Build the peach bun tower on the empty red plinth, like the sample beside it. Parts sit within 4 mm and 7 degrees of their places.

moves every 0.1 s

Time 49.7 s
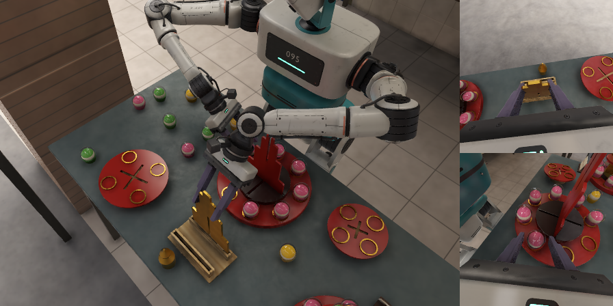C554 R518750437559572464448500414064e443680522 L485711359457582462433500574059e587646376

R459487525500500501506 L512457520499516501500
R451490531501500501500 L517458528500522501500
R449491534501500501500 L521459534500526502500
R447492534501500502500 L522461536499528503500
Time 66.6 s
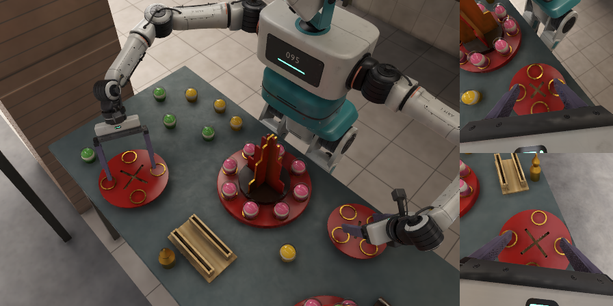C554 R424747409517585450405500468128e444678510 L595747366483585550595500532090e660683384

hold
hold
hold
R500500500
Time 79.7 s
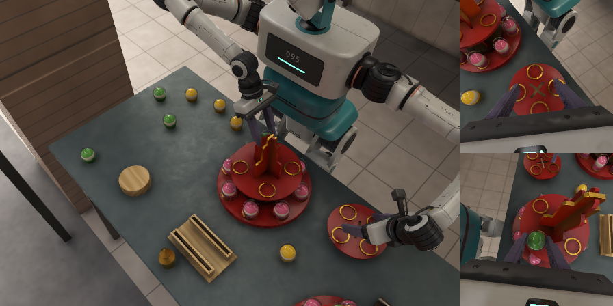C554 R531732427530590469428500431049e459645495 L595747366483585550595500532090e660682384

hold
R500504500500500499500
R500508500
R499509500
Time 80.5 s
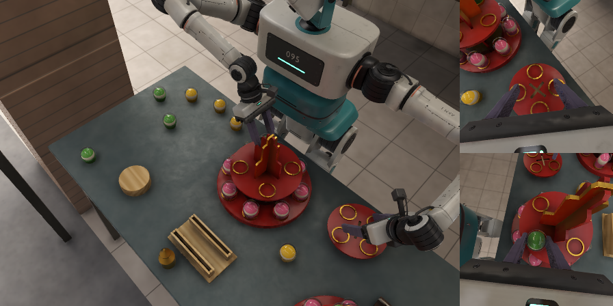C554 R531735427531590469428501431054e458646494 L595747366483585550595500532090e660682384

hold
hold
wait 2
R497491503
R491484508500501501500
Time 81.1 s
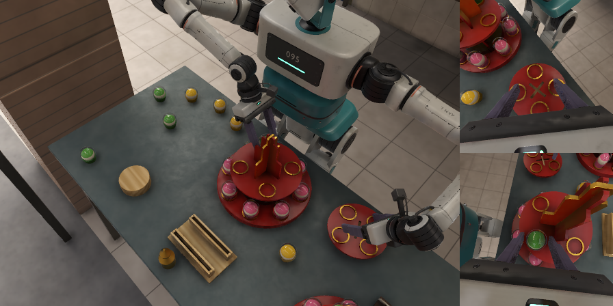C554 R531735427531590469428501431065e458646495 L595747366483585550595500532090e660682384

R477491519502503502500
R461504529504504503506e485503539
R449510531504504504500e483508547
R443511530505505504500e484513550
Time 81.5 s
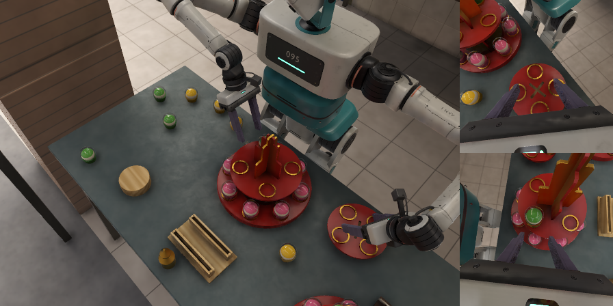C554 R515733438525592471424500435065e452647512 L595747366483585550595500532090e660682384

R441512530505505504500e488516550
R441512530505505504500
R440512530506505505500
R440513529506505505500
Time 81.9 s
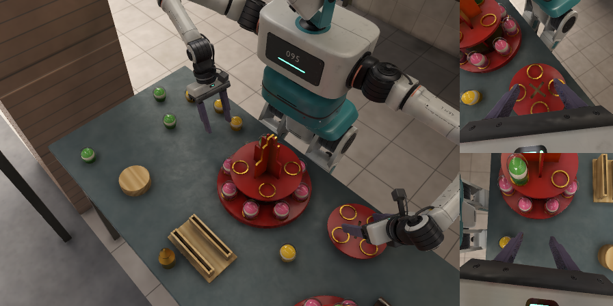C554 R489738451518595476419500441071e448656535 L595747366483585550595500532090e660682384

R440513529506505504500
R440513530506506504500
R440513530506506505500e503524530
R442512530506505505500e504523525
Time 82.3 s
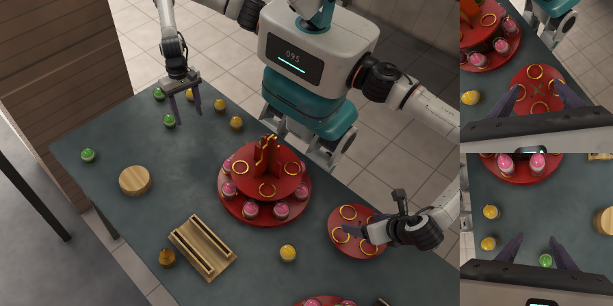C554 R466743463512597481415501447071e449666551 L595747366483585550595500532090e660682384

R450511526505504504500
R461508519504504503500
R478504510
hold
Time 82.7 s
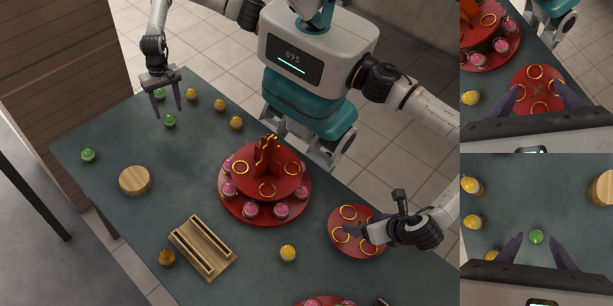C554 R447747473508599487412500452071e450671556 L595747366483585550595500532090e660682384

R499500500501500501500
R500500500
R500503500
R500514500
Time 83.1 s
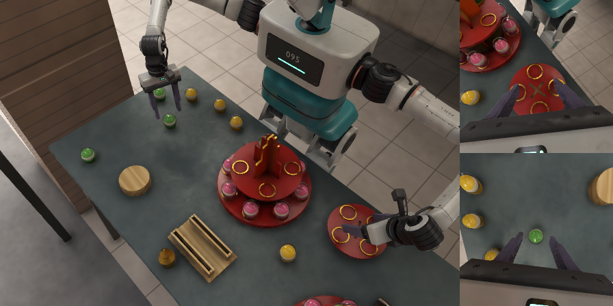C554 R447748474507599488412500452071e450671556 L595747366483585550595500532090e660682384

R500527500
R500531500
R500528500500499501500
R500517500e498508497
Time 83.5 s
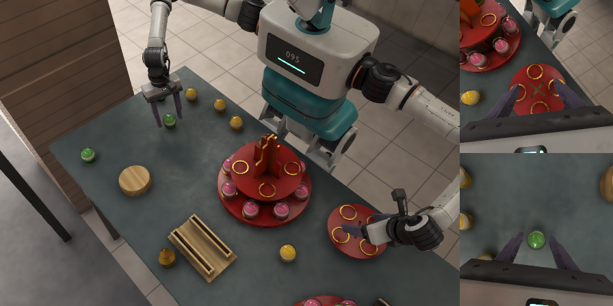C554 R447760474506599488412500452071e449673554 L595747366483585550595500532090e660682384

R500506500500500500500
hold
R500499500500500500476
hold
hold
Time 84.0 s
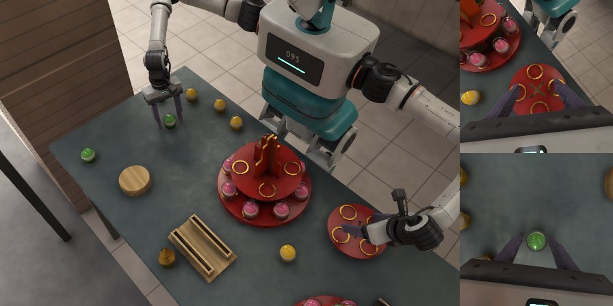C554 R447762474506599488412500452071e449675554 L595747366483585550595500532090e660682384

hold
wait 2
R500500500500500500497
hold
hold
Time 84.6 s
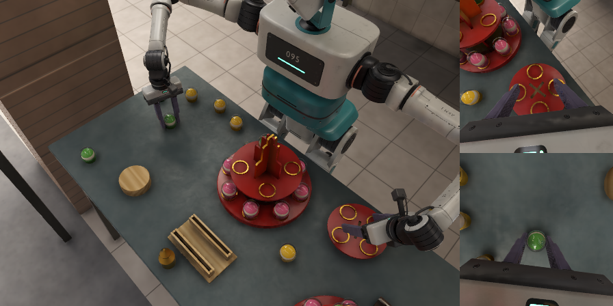C554 R447762474506599488412500452048e449675554 L595747366483585550595500532090e660682384

R501489496
R504479490500501500500
R513476473499502500500
R522478457499503500500
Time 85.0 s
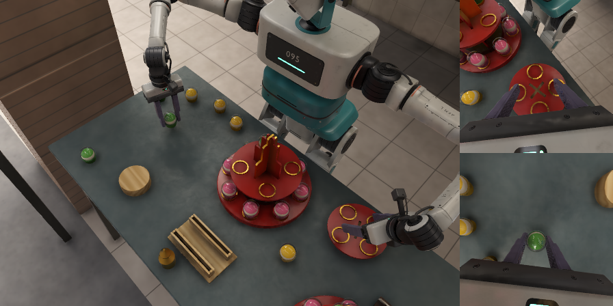C554 R449754468506599488412500453048e447672549 L595747366483585550595500532090e660682384

R528480449500504499500e491480449
R531481449500504499500e495479446
R533480450499504500500e499482449
R535480451499504500500e504482448
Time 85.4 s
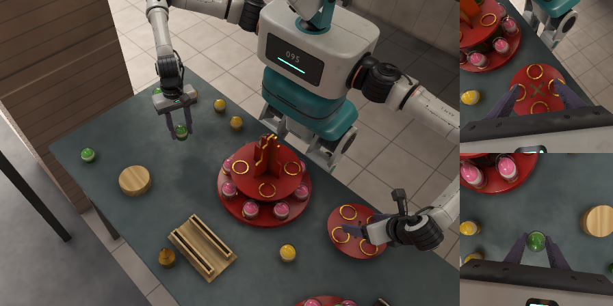C554 R463745445506599487409500459048e445663526 L595747366483585550595500532090e660682384

R536480452499504499500
R536480452498504499500
R537481452498504500500
R537481452499504500500
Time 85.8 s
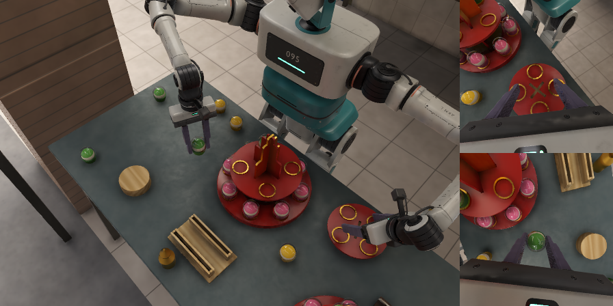C554 R479737423505599486407500465048e450657502 L595747366483585550595500532090e660682384

R537481453499504500500e525488452
R538483453499504500500e529489454
R540484454499504500500e533493455
R542486456499504500500e536497457
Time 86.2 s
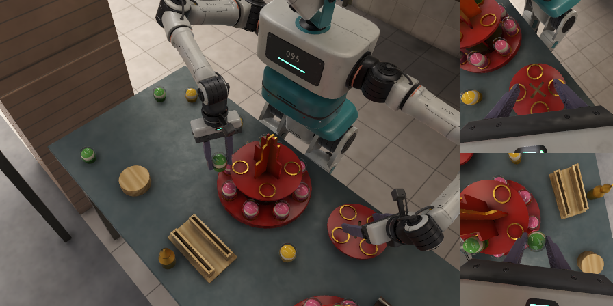C554 R496729402504599486404500471048e463653480 L595747366483585550595500532090e660682384

R547490461499504500500e539498461
R552494469500504500500e542498464
R555500479
R553506490501501500500
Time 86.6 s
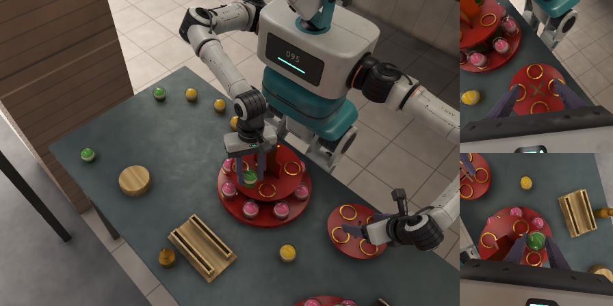C554 R519726388504599486403500476048e481653464 L595747366483585550595500532090e660682384

R536513497
R517516499
R505511500
R501504501
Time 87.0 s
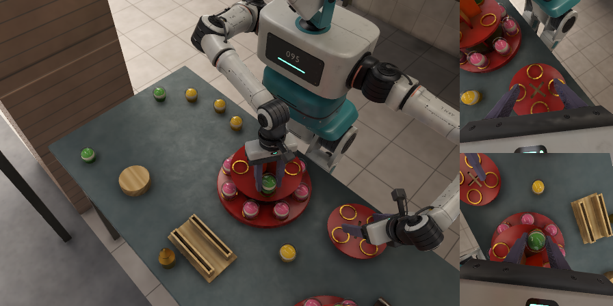C554 R529732387503599487403500476048e488655459 L595747366483585550595500532090e660682384

hold
hold
R499504500
R500509500
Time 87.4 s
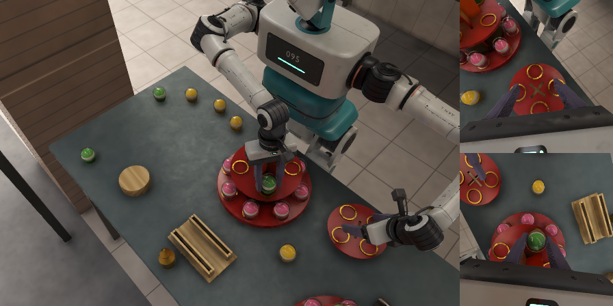C554 R529732387504599487403500476048e487655459 L595747366483585550595500532090e660682384

R500509500
R500507500500500501516
hold
R500501500
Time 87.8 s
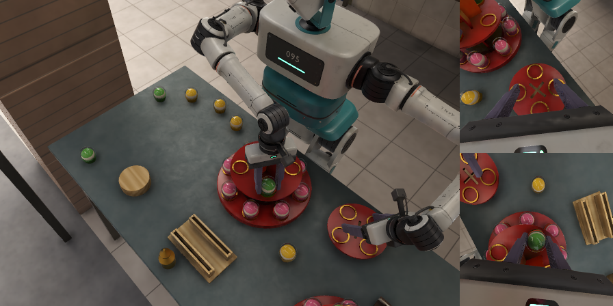C554 R529736387503599487403500476048e487656459 L595747366483585550595500532090e660682384

hold
hold
hold
hold
hold
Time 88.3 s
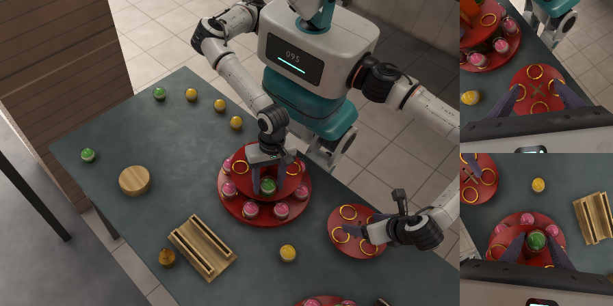C554 R529736387503599487403500476064e487656459 L595747366483585550595500532090e660682384

hold
hold
R499484500
R496468500499501500500
R485462499496503499500
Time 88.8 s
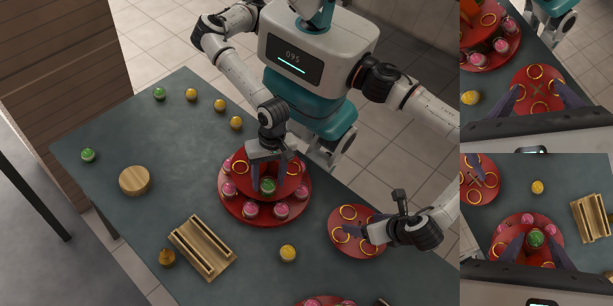C554 R528729387503599486403499477064e487653460 L595747366483585550595500532090e660682384

R472466500495504498506
R457480502493506498500
R445495504492507499500
R439506508493508499500
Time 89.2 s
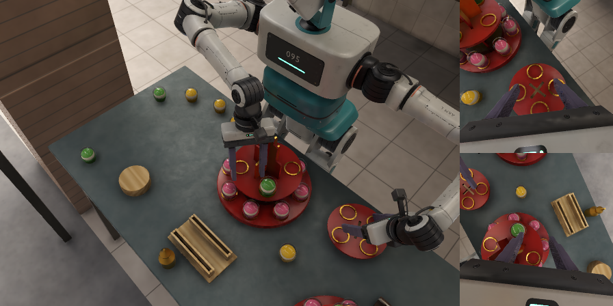C554 R514719388503597477401500484067e474649472 L595747366483585550595500532090e660682384

R439511511494508499500e464505534
R439514515495507500500e468506535
R440514518496506500500e470509536
R440514520496506500500e473511537
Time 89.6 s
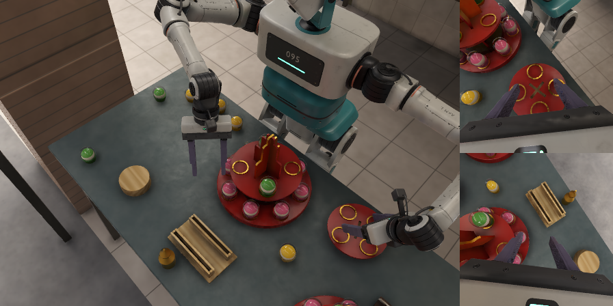C554 R486724394501595468400500495070e458652488 L595747366483585550595500532090e660682384

R440513521496506500500e476512538
R441512522496505500500e479513538
R441512522496505500500
R440513521496505501500
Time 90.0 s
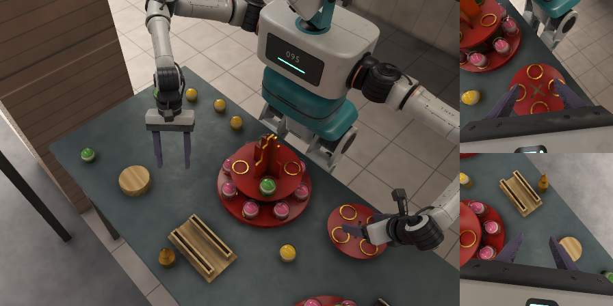C554 R456731405498592461400500505070e449658505 L595747366483585550595500532090e660682384

R440513521496505501500
R440512521495506501500
R440512521495506501500
R440513521496505501500e495515521
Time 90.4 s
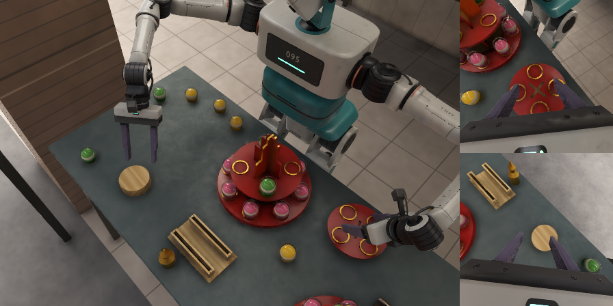C554 R429736414494589454401500513070e444666519 L595747366483585550595500532090e660682384

R440513521496505501500e497513518
R440512521495506501500e497514513
R440512521495506501500
R440512521496506502500
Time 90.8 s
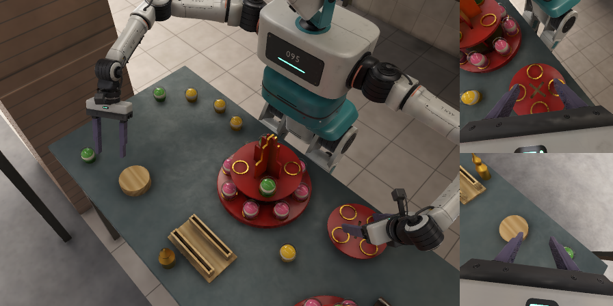C554 R403742424489585449402501521070e443673525 L595747366483585550595500532090e660682384

R441512521496506502500
R451510517496504502500
R463508513497503501500
R480504506
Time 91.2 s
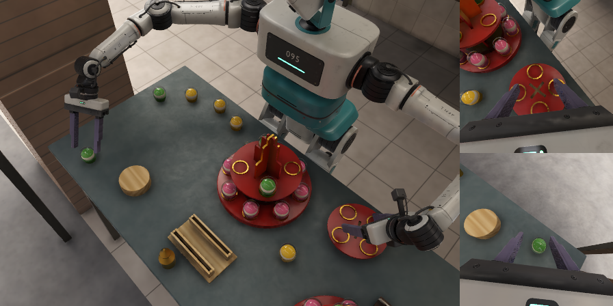C554 R381747432485582445404501527070e443680523 L595747366483585550595500532090e660682384

R494501501500501501500
R500499499
hold
R500502500
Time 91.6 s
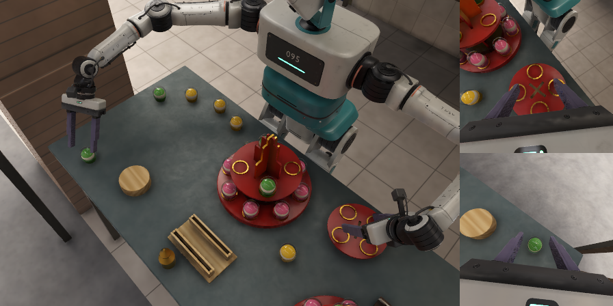C554 R379747432484582445404500528070e443681522 L595747366483585550595500532090e660682384

R500514500
R500527500
R500531500
R500528500
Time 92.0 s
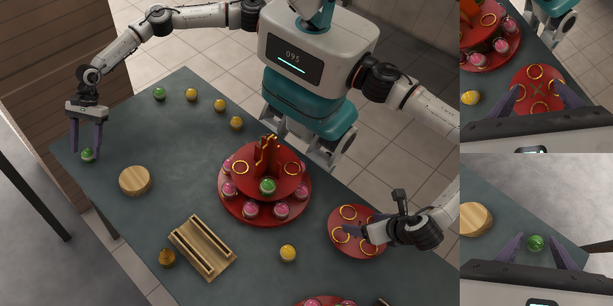C554 R379756433484582445404500528070e443685521 L595747366483585550595500532090e660682384

R500516500
hold
R500500500
R500500500500501500476
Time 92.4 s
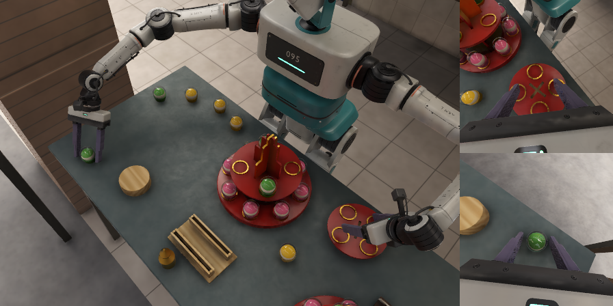C554 R379761432484582445404500528070e443688520 L595747366483585550595500532090e660682384

hold
hold
hold
hold
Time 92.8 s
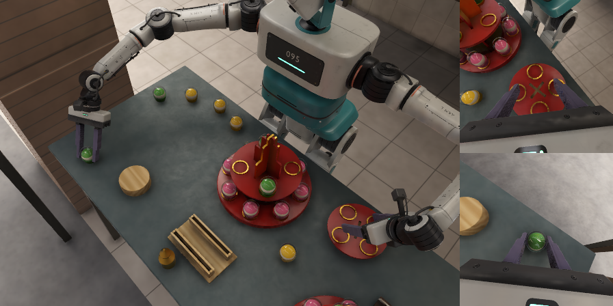C554 R379761432483582445404500529048e443687520 L595747366483585550595500532090e660682384

hold
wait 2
R503488499500499500500
R509476498500498500500
R526474495499496500500
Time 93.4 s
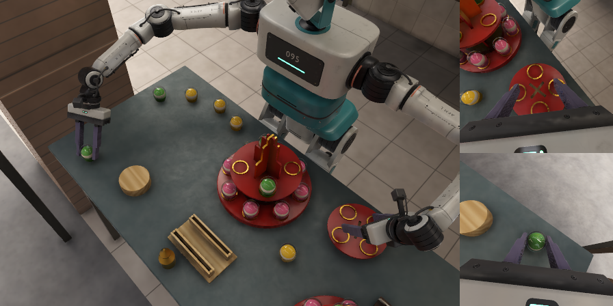C554 R381755432484582445404500528048e443685522 L595747366483585550595500532090e660682384

R544479492500492500500e500480522 Le501500500
R554482490500490500500
R558484488500488500500
R559487488500486499500
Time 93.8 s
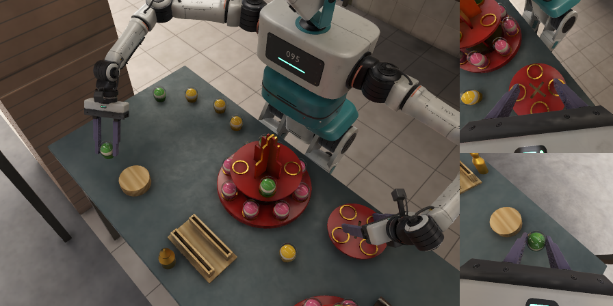C554 R403747427491582443401499513048e443677531 L595747366483585550595500532090e660682384

R559488488500486499500
R560487488500485499500
R559487489500484499500
R559487489500484499500e500492494
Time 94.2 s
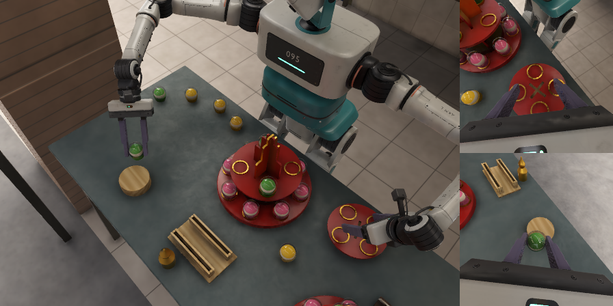C554 R430741422505582442400499491048e443675533 L595747366483585550595500532090e660682384

R559488488500485500500e500491490
R559488488500485500500e500492488
R558488489500484499500
R558487489500484499500
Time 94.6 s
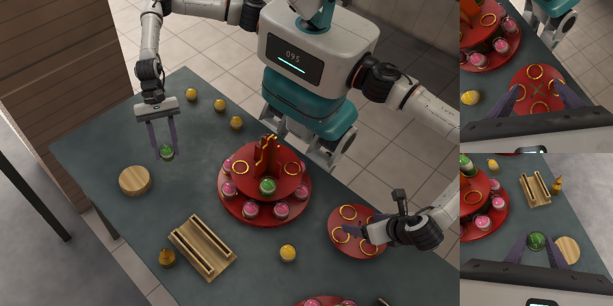C554 R453737417516582445404499471048e443671528 L595747366483585550595500532090e660682384

R558488490500485500500
R559488489500485500500
R559488490500485499500e504490471
R558488490500486499500
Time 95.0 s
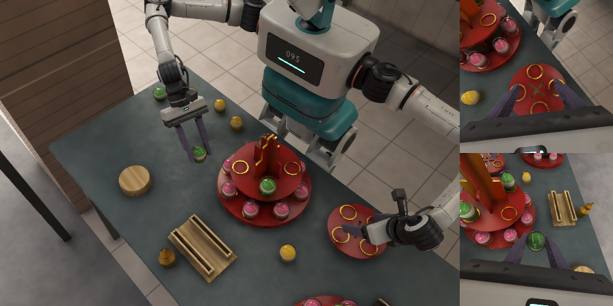C554 R479731412529582450414499449048e444668517 L595747366483585550595500532090e660682384

R558489490500488500500
R556493490500489500500
R551497491500491499500
R534505494500494499500
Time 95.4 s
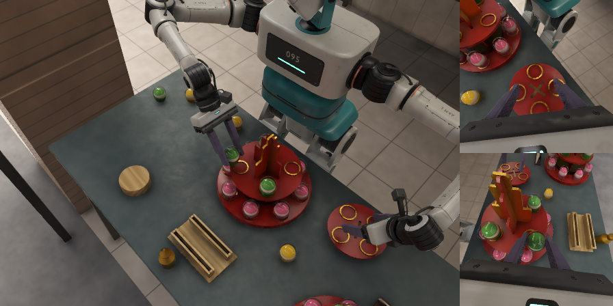C554 R507727407538582458426500433048e448664503 L595747366483585550595500532090e660682384

R516511497
R505509499
hold
hold
